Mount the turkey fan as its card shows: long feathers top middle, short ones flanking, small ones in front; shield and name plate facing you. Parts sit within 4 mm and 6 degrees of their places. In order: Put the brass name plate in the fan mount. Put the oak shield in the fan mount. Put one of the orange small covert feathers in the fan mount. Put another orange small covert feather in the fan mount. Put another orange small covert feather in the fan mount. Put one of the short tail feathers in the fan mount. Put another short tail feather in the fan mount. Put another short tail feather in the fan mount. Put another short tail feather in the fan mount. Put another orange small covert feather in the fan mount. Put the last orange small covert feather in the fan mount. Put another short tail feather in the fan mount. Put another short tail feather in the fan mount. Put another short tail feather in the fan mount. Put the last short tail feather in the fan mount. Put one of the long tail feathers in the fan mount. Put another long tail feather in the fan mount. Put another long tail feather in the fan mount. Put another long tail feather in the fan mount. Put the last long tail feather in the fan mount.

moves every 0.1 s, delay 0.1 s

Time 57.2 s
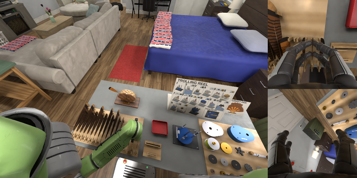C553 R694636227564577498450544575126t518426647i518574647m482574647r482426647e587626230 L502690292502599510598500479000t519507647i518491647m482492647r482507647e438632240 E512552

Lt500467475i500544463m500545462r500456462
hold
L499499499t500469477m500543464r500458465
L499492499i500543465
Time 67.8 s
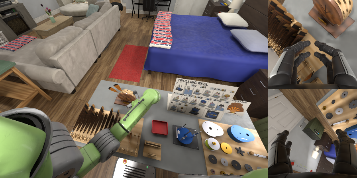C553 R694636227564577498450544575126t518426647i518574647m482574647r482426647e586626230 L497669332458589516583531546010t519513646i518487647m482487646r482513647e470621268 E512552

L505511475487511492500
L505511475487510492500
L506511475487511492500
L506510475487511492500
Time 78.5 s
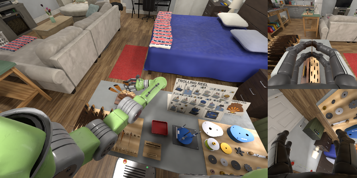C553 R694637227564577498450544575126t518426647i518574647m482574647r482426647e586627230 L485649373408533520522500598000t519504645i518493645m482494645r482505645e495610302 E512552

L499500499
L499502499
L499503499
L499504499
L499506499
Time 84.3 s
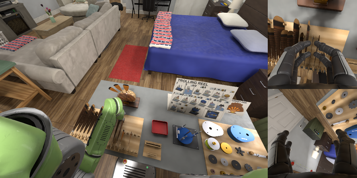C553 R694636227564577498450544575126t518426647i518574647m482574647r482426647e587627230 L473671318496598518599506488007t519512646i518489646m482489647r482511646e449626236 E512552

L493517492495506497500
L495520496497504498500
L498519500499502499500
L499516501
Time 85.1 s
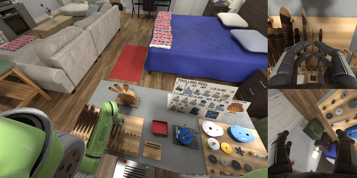C553 R694636227564577498450544575126t518426647i518574647m482574647r482426647e587627230 L471683315502599510597500478007t519512646i518489646m482488647r482511646e450629234 E512552

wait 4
L499500501
hold
hold
hold
L499503500500499500500
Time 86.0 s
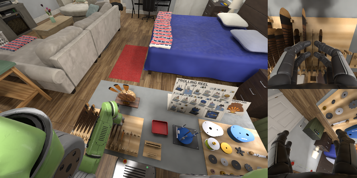C553 R694636227564577498450544575126t518426647i518574647m482574647r482426647e587627230 L471683315502599510598500478007t519512646i518489646m482488647r482511646e450629234 E512552

L499506500
Re500499500 L500507500e500508501
Re500498500 L500508501e500509501
L499507501
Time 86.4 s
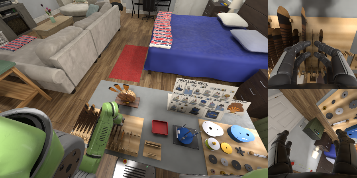C553 R694636227564577498450544575126t518426647i518574647m482574647r482426647e587626230 L471685315502599510598500479007t519512646i518489646m482488647r482511646e450630235 E512552

L499505500
L499503500
hold
hold
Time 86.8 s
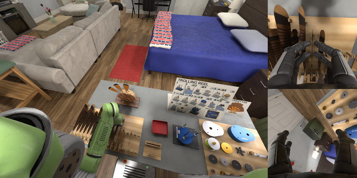C553 R694636227564577498450544575126t518426647i518574647m482574647r482426647e587626230 L471687315502599510598500479007t519512646i518489646m482488647r482511646e450631235 E512552

Lt500498500i500502500m500503500r500498500
Lt500495500i500505500m500505500r500496500
Lm500505500
Lt500495500i500505500m500505500r500496500
Lt499500500i500501500m500501500r500496501
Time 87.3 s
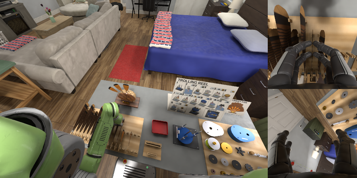C553 R694636227564577498450544575126t518426647i518574647m482574647r482426647e587626230 L471687315502599510598500479000t519508647i518492647m482492647r482509646e450631235 E512552

L499501500t500494497i500509496m500510496r500492497
Lt500481489i500527483m500528483r500474484
Lt500470480i500541468m500542467r500460468
Lt500467476i500544463m500545461r500457463
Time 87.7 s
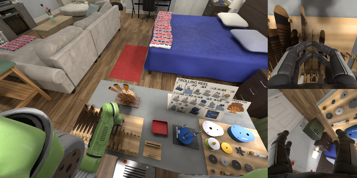C553 R694636227564577498450544575126t518426647i518574647m482574647r482426647e587626230 L471687315502599510598500479000t519507646i518494646m482494647r482506646e450631235 E512552

L498499500t500468477i500543464m500544462r500458464
L498491499m500544463
L499482500t500469478
L499475503500498500500
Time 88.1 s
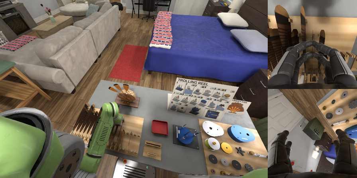C553 R694636227564577498450544575126t518426647i518574647m482574647r482426647e587626230 L471686315502599510598500478000t519505645i518494645m482494646r482505645e450631235 E512552

L499472506500496501500
L499471512501493502500
L498471518502490503500
L496475524502486504500
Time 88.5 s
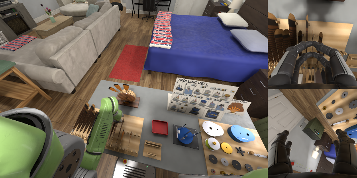C553 R694636227564577498450544575126t518426647i518574647m482574647r482426647e587626231 L471674318500599512599502484000t519505645i518494645m482494646r482505645e451628238 E512552

L493481528502484505500
L490488530502482505500
L487493530503482505500
L484495531503482505500
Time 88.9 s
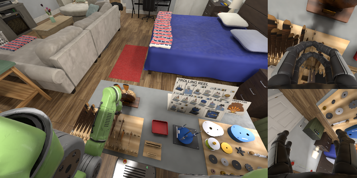C553 R694636227564577498450544575126t518426647i518574647m482574647r482426647e587626230 L468666329491599513599509507000t519505645i518494645m482494646r482505645e454626250 E512552

L482497530503482505500
L480498528503481505500
L477498526503481504500
L474498523504482503500
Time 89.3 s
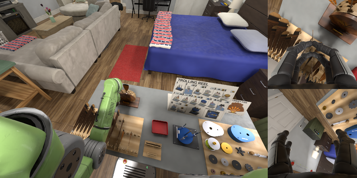C553 R694636227564577498450544575126t518426647i518574647m482574647r482426647e587626230 L461665342480597512593515534000t519505645i518494645m482494646r482505645e457626262 E512552

L471499520505482503500
L470498517506482502500
L469498514506481502500
L468498512506481502500
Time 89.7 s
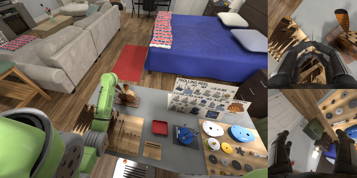C553 R694636227564577498450544575126t518426647i518574647m482574647r482426647e587626230 L449664351473596512579515559000t519505645i518494645m482494646r482505645e457626271 E512552

L468498512507482502500
L468498511507482502500
L469498511506482501500
L469497511506482501500
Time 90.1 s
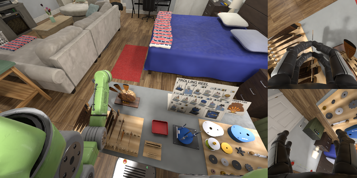C553 R694636227564577498450544575126t518426647i518574647m482574647r482426647e587626230 L436663357467594512559511580000t519505645i518494645m482494646r482505645e455627276 E512552

L469497510506483502500
L472498509505484502500
L477498508505486501500
L481498506504489501500
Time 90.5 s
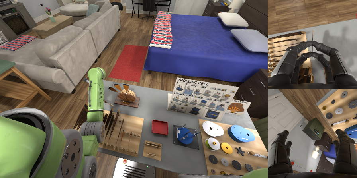C553 R694636227564577498450544575126t518426647i518574647m482574647r482426647e587626230 L423662362463592510537505593000t519505645i518494645m482494646r482505645e452627282 E512552

L485499504503492501500
L488499503502494500500
L491499502502495500500
L494499501
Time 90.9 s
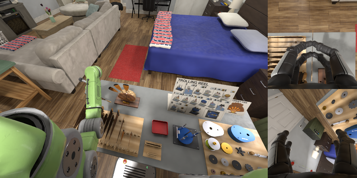C553 R694635227564577498450544575126t518426647i518574647m482574647r482426647e587626230 L417662364461592509524501597000t519505645i518494645m482494646r482505645e450626285 E512552

hold
hold
L500499499
L500499501
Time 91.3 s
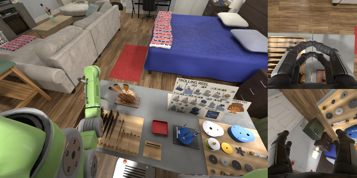C553 R694635227564577498450544575126t518426647i518574647m482574647r482426647e587626230 L415662364460591509522500598000t519505645i518494645m482494646r482505645e450626286 E512552

L502501510
L505503520
L507504529500500501500
L508505534
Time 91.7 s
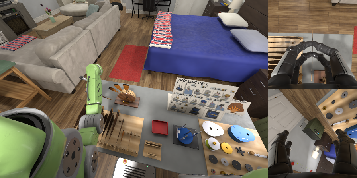C553 R694636227564577498450544575126t518426647i518574647m482574647r482426647e587626230 L417663371460591508521501598000t519505645i518494645m482494646r482505645e450625290 E512552

L509504534501500501500
L510502529
L510500524
L509498520
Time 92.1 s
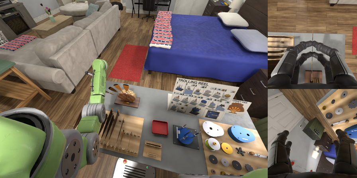C553 R694635227564577498450544575126t518426647i518574647m482574647r482426647e587626229 L421664384459591508521501598000t519505645i518494645m482494646r482505645e451621302 E512552

L510497516501501499500
L510498513
L510499508
L510499504
